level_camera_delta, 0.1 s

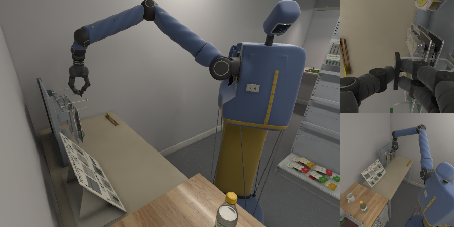R -581 400 1163, -20 97 10, -77 -9 -63, 2, tips 0 -14 176, 15 11 178, -15 11 178. Base. Camera 1582, 1 43 90, 100 -2 0

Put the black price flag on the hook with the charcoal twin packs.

R500501500500500500505t500497500i500503500m500503500 B500500500
